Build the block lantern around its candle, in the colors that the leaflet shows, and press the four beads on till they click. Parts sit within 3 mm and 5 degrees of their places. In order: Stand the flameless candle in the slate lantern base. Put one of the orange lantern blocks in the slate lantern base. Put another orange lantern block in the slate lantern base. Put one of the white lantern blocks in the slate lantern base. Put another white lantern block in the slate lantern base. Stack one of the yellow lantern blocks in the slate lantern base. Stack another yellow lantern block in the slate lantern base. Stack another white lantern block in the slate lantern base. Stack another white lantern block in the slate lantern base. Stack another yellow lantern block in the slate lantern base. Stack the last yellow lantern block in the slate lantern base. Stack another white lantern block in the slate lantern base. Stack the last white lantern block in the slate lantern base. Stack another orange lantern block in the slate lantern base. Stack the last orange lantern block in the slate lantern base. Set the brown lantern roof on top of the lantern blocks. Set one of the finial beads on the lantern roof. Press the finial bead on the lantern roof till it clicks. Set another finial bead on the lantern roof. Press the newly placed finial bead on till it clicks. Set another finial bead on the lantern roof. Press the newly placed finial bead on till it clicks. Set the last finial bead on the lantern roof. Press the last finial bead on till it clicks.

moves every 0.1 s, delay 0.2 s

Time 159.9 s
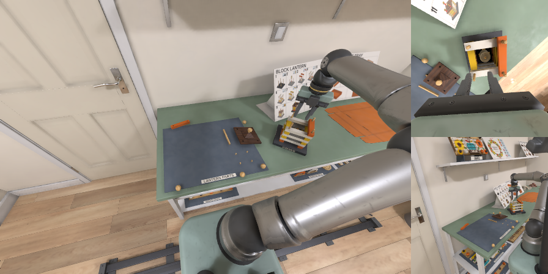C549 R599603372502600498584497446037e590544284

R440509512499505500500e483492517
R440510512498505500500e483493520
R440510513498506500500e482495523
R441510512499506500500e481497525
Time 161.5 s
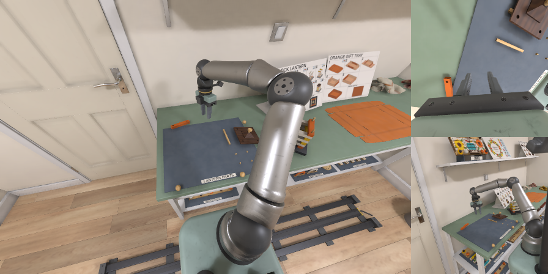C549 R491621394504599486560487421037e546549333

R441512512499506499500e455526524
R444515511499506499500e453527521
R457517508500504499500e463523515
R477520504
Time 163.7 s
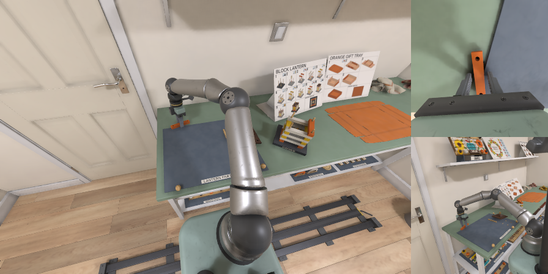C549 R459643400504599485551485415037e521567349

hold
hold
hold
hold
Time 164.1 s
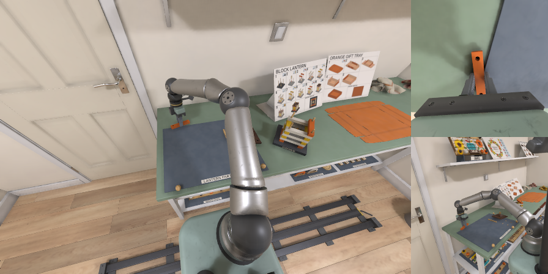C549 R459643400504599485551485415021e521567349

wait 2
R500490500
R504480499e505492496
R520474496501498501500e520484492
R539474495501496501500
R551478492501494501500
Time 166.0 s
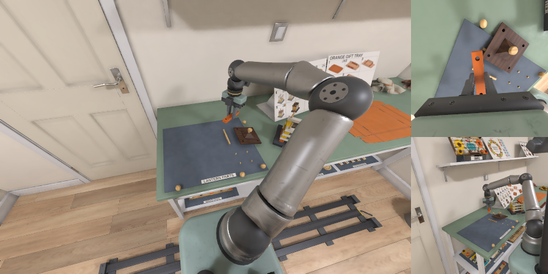C549 R537617388501600493574495433021e573541309

R559487490501494500500e520500475
R559487491501494500500e519503477
R560487491502494501500e518505479
R560487491502494501500e517506481
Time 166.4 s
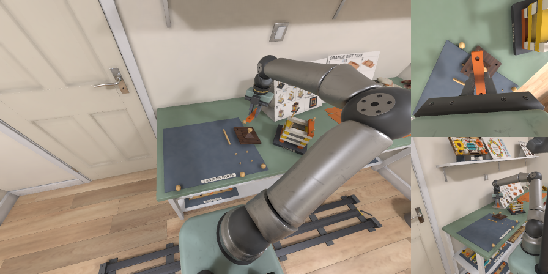C549 R564611384501600496580497440021e582541297

R559487491501494500500e517508485
R557487491501494500500e516509487
R553489492502495500500e514510490
R537500494501496499500e511509494
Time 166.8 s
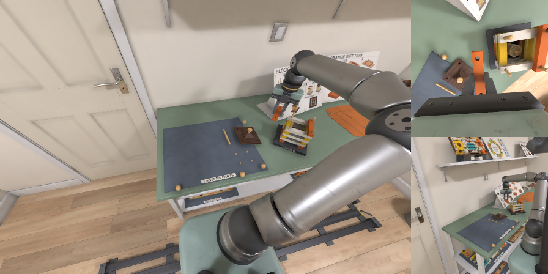C549 R590605380500600499586499448021e590545289

R519510497500498499500
R506508500
R501503500
hold
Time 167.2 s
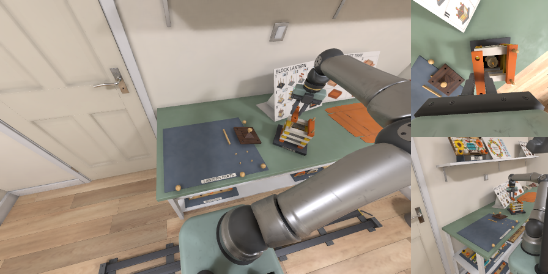C549 R604605378500600500588500452021e593548288

hold
hold
R500503500
R500506500
R500507500
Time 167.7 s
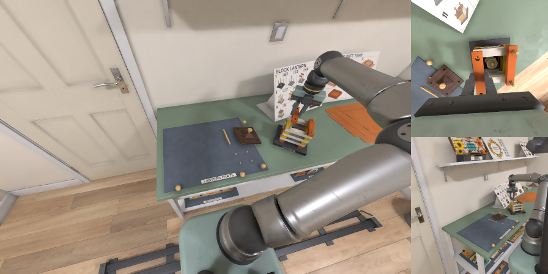C549 R604606378500600500588500452021e593548288

R500506500
R500504500
hold
hold
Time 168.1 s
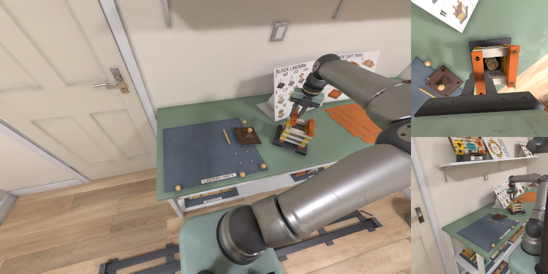C549 R604608378500600500588500452021e594548288

hold
R500509500
R500517500
R500518500
R500514500
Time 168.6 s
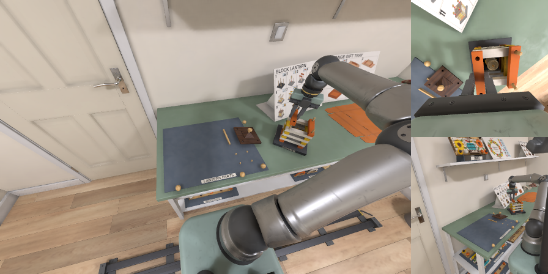C549 R604611378500600500588500452021e594549288

R500507500
R500502500
Re503503499
hold
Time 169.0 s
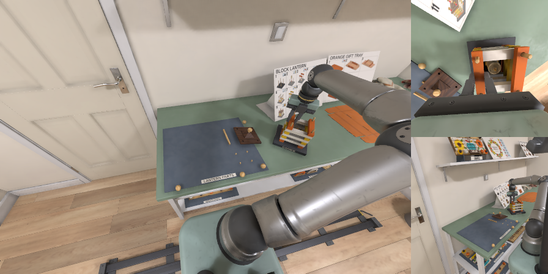C549 R604616378500600500588500452021e595550288

hold
R499500500500500500510
R500500500500500500505
hold
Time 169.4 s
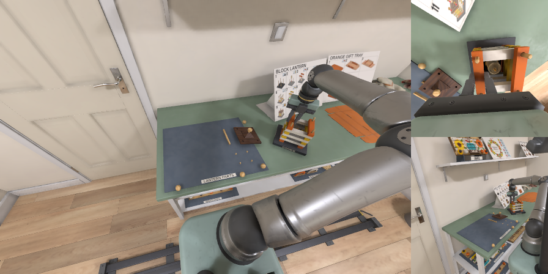C549 R604616378500600500588500452021e596551288

R500500500
R500499500
R500493500
R499485500
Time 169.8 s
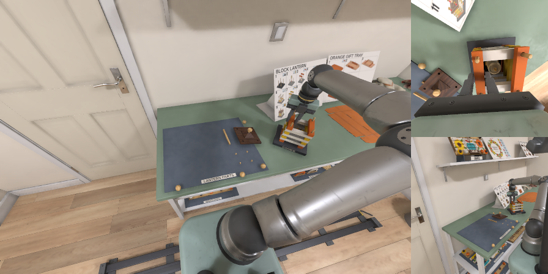C549 R604616378500600500588500452026e596551288

R497474500
R492469500500498501513
R474483501500490503500e496496500
R457502501499481505500e502502501
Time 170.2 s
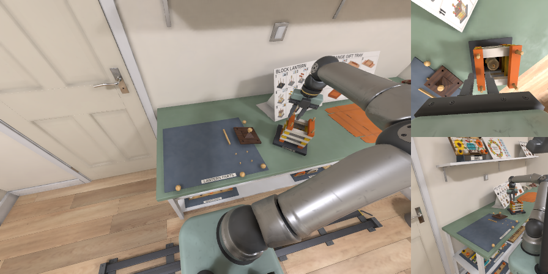C549 R603606378500600501588500453039e593547288

R448513501499478506500e504504503
R445516501500478506500e504506506
R445517501501477506500e504508508
R446518501501478506500e505510511
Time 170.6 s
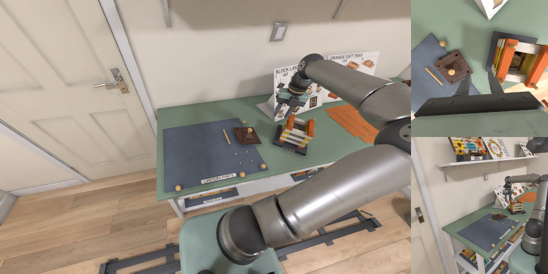C549 R581610378492600499598508483039e594549289

R449520501501480506500e506512514
R458522501502482506500
R474521501501489504500
R490518500
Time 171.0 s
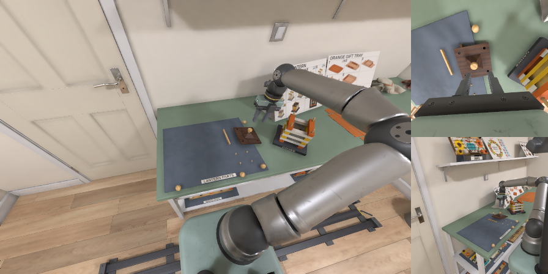C549 R559619379484599497598516515039e596553294

R498511500
hold
hold
hold
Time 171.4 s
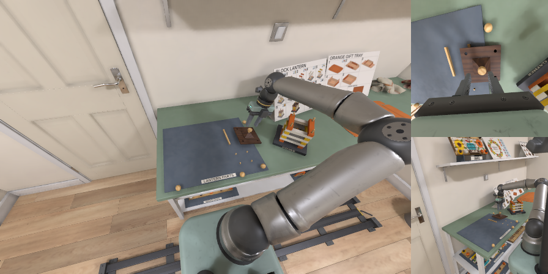C549 R556624379483598496597517518039e597555296

R501505500
R502511500
R501517500
R500520499501500499500e505508502
R499518499
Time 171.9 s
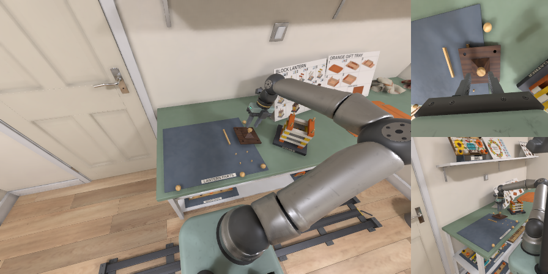C549 R557627379483598496597517517039e597556297

R499513500
R499507500
hold
hold
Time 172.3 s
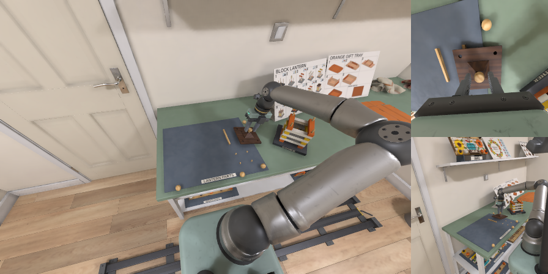C549 R556634378484599497597516518039e599559298

R499500500500500500461
hold
R500500500
hold
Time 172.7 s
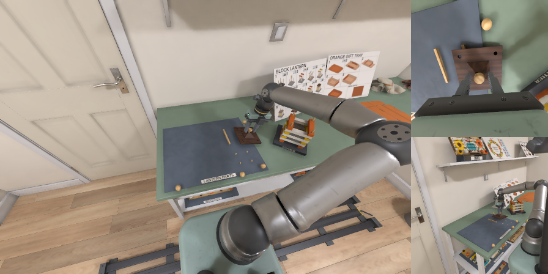C549 R556634378484599497597516518023e599558298

hold
hold
R500491500
R501480500
R507465500500502500500
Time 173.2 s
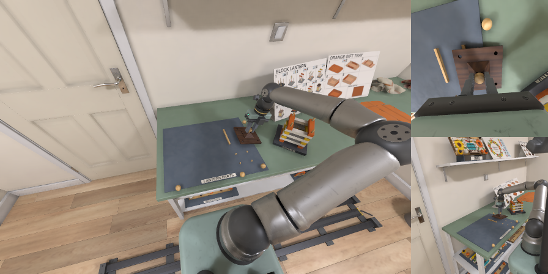C549 R556633378484599497597516518023e598558297

R515454499499506499500e493485487
R526451497499510497500e492483485
R535455496498514496500e490482484
R540457495498515496500e490484486
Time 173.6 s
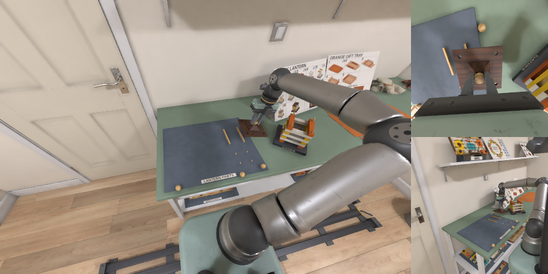C549 R563614378486599498599514509023e595551292

R542458496499515495500e490487488
R545463496499515495500e492489491
R549469495499516495500e494492494
R554478494500518495500e497496495
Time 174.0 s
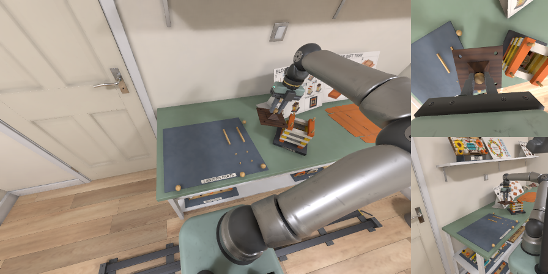C549 R582596376492600499599508485023e591545287

R556488494500519495500e501501497
R555502494500517495500e505504498
R548513495501514496500e508507498
R530518497501508497500e508507497
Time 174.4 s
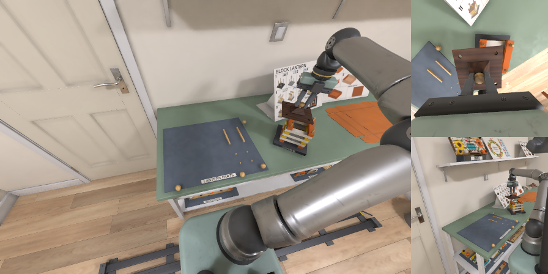C549 R606591373499600500591501459023e591545285

R511519499
R501512500
R500503500
hold
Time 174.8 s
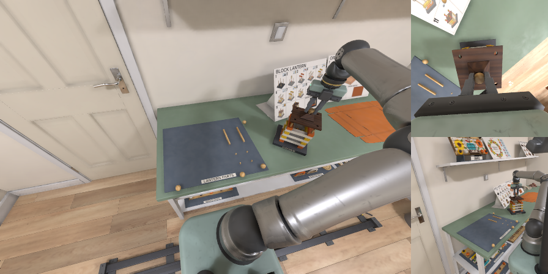C549 R614598372501600500588499452023e594547284

hold
R500500500
hold
R500501500
R500504500
R500507500
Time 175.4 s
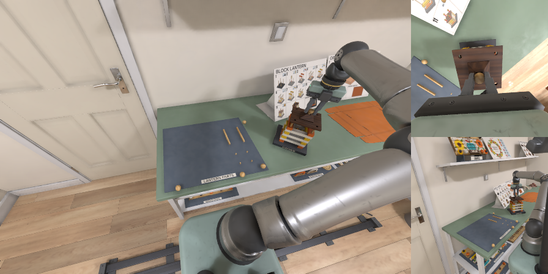C549 R614598372501600500588499452023e594547284

R500508500
R500507500
R500504500
hold
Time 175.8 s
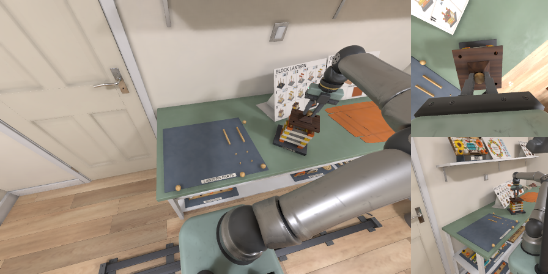C549 R614601372501600500588499452023e595548284

hold
R500504500
R500508500
R500509500
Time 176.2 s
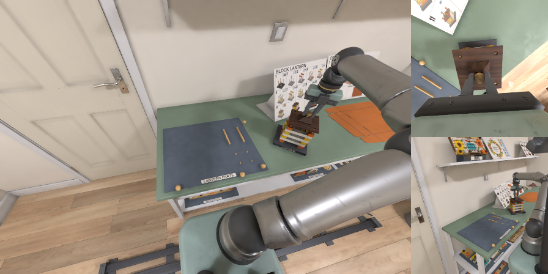C549 R614602372501600500588499452023e595548284

R500507500
hold
R500501500
hold
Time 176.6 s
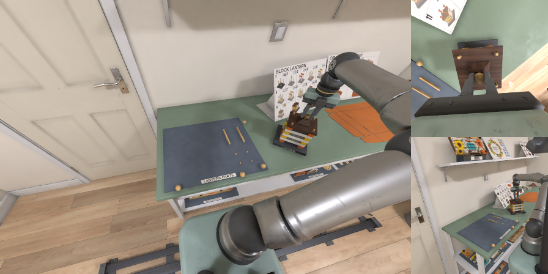C549 R614605372501600500588499452023e595549284

hold
R500500500500500500511
hold
hold
hold
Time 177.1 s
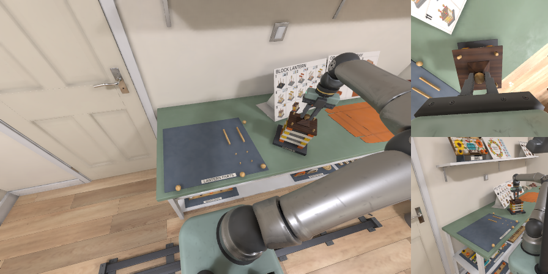C549 R614605372501600500588499452034e595549284

R500498500
R499491500
R496483499e497497501
R483477495e492491495
R467477490500499500505e485482488
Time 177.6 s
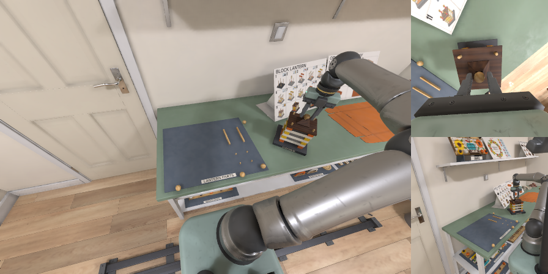C549 R614602372501600500588499452034e595548284

R451489486500498500500e481478482
R443505483499498501500e481480479
R440511482499498501500e481482480
R439512482500498501500e480483482
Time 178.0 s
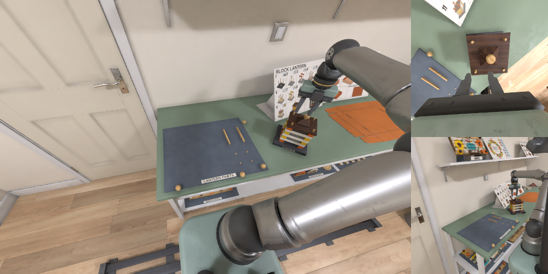C549 R597596368501600500589499454039e587539276

R438512482500498501500e480484485
R438512482500497501500e480486488
R439512482e481488491
R439512481500498500500e482490493
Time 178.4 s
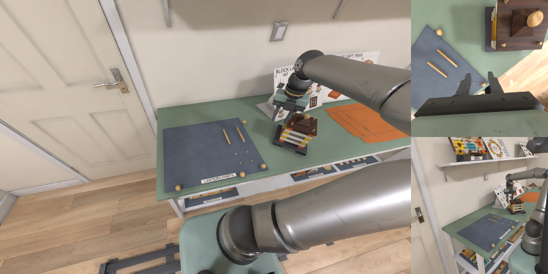C549 R570602359501600500590499457039e577532269

R439512481e484491496
R439512480500498501500e485492498
R440511479
R440511477500498501500
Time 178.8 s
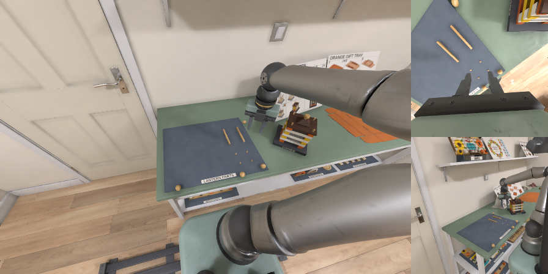C549 R543607351502600500591499459039e569527267

R440511475500498501500
R442511474500498501500
R443511472500497501500
R444511469499497502500e481493506
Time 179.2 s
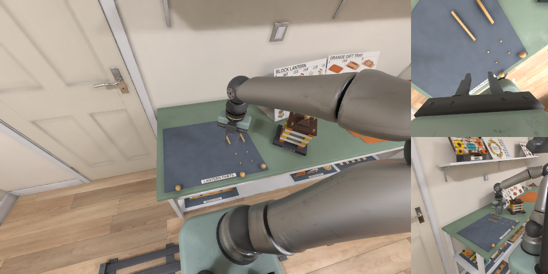C549 R516612340501600501593499462039e562524269

R446511465499497501500e483495507
R448511462500497501500e492499517
R450510458500497501500e497501525
R453511457500498501500e489499524
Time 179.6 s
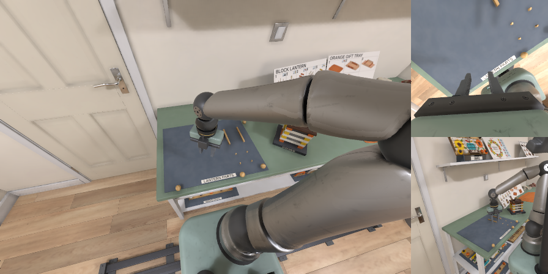C549 R493617326501600500594499466039e555522273

R456518460500498502500e474496515
R463525466499498502500e464494509
R477526479e467494502
R490522492500499501500e475496496
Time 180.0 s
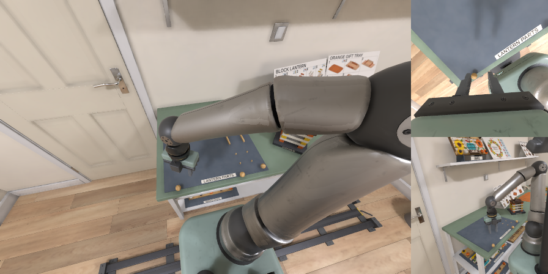C549 R473625308501600500595500469039e544520280

R497513498
hold
hold
hold
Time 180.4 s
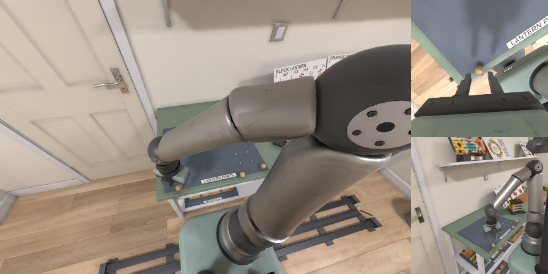C549 R469632304500600500596500470039e537519279

hold
R500506500
R500512500
R499517500500500499500
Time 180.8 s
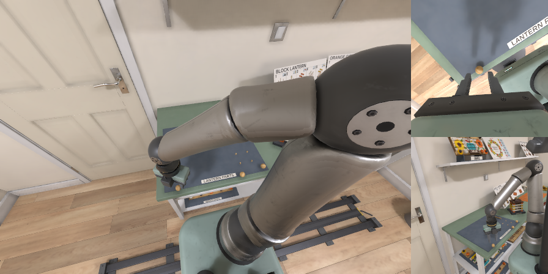C549 R468633304500600500596500470039e535519279

R500520500
R500518500
R500512500
R500506500
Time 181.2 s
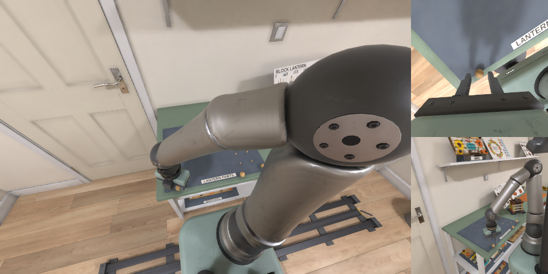C549 R469640304501600500595499470039e524518273

hold
R500500500
R499500500500500500461
hold
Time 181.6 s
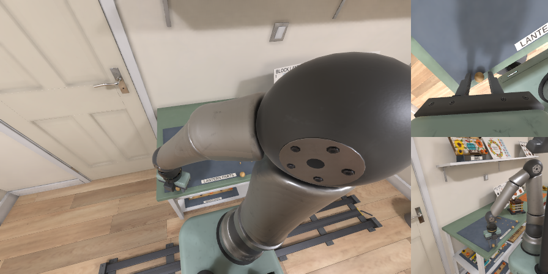C549 R468643304501600500595500470039e521518271

R500500500
hold
hold
hold
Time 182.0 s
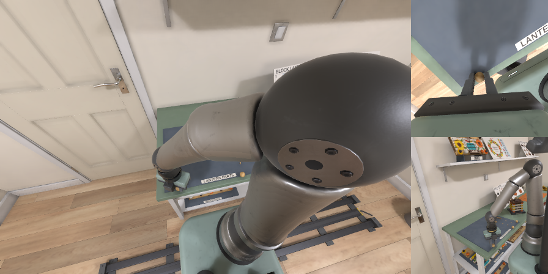C549 R468643304501600500595500470022e520518271

R500490500
R503480502
R518475513500501500500e555505528
R533474524500502500500e565510523
R544478532500502500500e564514514
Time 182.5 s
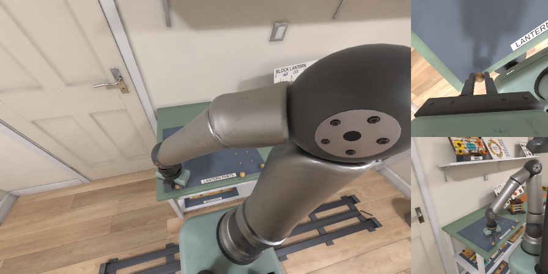C549 R472636306500600500595500470022e536519280

R548483535e556516505
R550486535500502499500
R552486534500503499500
R553486531500503499500
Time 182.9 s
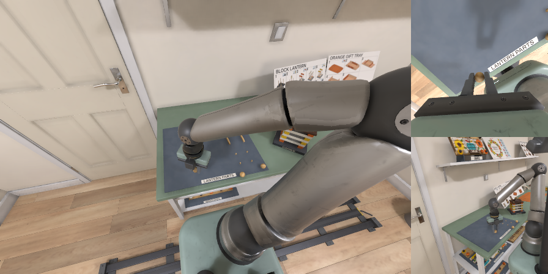C549 R492627321500600500594500467022e563526283

R555486529
R555486527501502499500
R556486525
R556485524500501499500
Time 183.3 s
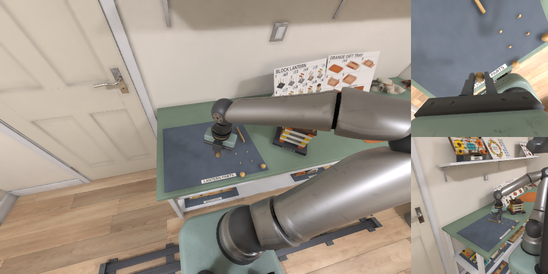C549 R516620334500600500593501463022e581535277

R557485524499502499500
R557486523
R557486522500501499500
R558485521500501499500e513511493
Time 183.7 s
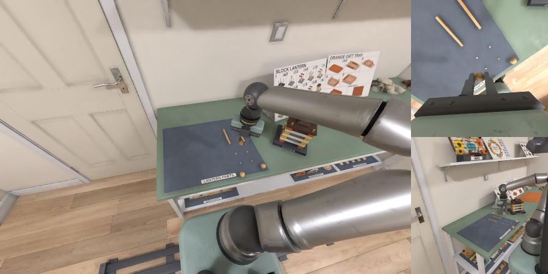C549 R542614345500600500592500461022e591542270

R558485521500501499500e512512497
R558485521500502499500e510510501
R557485520500502499500e508508504
R558485520e507508508
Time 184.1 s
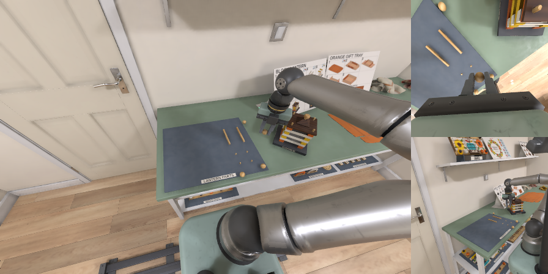C549 R567607354500600500591500458022e597548268

R558485521500501499500e507509512
R558485521500502499500e506509516
R557485521e505509520
R557486522500501499500e504510524
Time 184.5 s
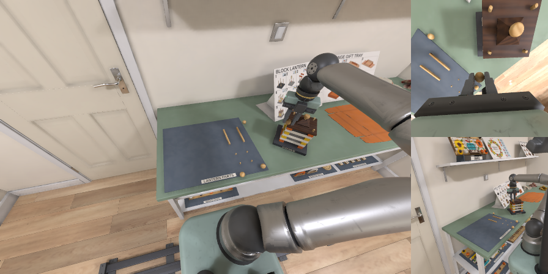C549 R594600363500600500590500456022e601552273

R558488523500502499500e504513529
R557493523e503514534
R552499523500501499500e500515536
R534507517501501499500e501513524
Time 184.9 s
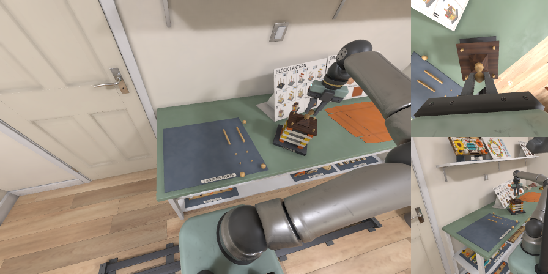C549 R619596372500600500589500454022e603559286

R516512509e503509510
R506508503
hold
hold
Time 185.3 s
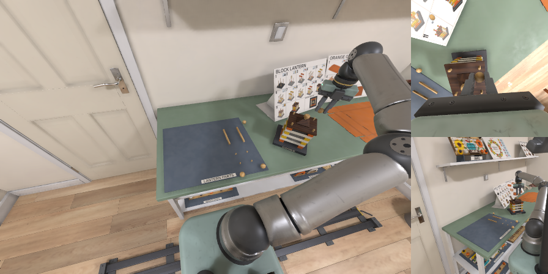C549 R629599377500600500588500453022e604563293

hold
hold
R499500501
hold
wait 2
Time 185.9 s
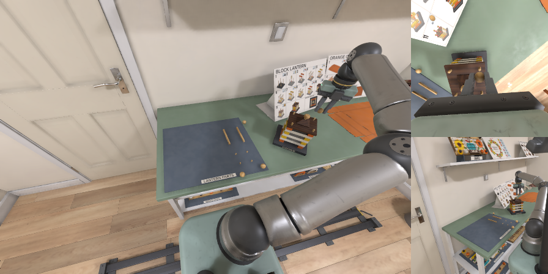C549 R629599377501600501588500453022e604563293

R500507500
R500514500
R500516500
R500515500
R500513500
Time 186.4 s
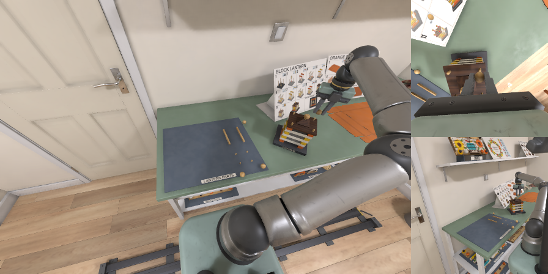C549 R629603377501600500588500453022e605564292

R500510500
R500507500
R500507500
hold
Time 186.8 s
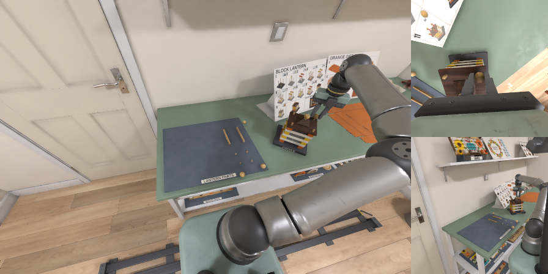C549 R629608377501600500588500453022e606565291

R500501500
hold
hold
R500500500500500500510
R500500500500500500508
